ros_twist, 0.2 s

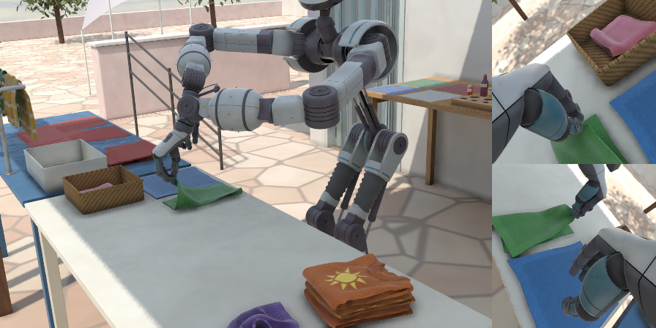R 688 -136 148, -6 -4 -100, 82 57 -8, 40, tips 21 28 153, 30 88 154, 6 88 154. L 871 67 99, -11 1 -99, -99 6 11, 0, tips 22 -51 153, 31 -64 155, 5 -62 153. Base. Camera 1637 1887 747, -48 -82 -30, -85 52 -5

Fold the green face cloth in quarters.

right_twist: {linear: {x: 0.000, y: 0.000, z: 0.000}, angular: {x: 0.00, y: 0.00, z: 0.00}}
right_gripper: {position: 0.041}
right_thumb: {thumb_x: 0.000, thumb_y: 0.000, thumb_z: 0.000}
right_index: {index_x: 0.000, index_y: 0.000, index_z: 0.000}
right_middle: {middle_x: 0.000, middle_y: 0.000, middle_z: 0.000}
left_twist: {linear: {x: 0.018, y: 0.019, z: -0.040}, angular: {x: 0.01, y: 0.12, z: -0.15}}
left_gripper: {position: 0.000}
left_thumb: {thumb_x: 0.000, thumb_y: 0.000, thumb_z: 0.000}
left_index: {index_x: 0.000, index_y: 0.000, index_z: 0.000}
left_middle: {middle_x: 0.000, middle_y: 0.000, middle_z: 0.000}
cmd_vel: {linear: {x: 0.000, y: 0.000}, angular: {z: 0.00}}
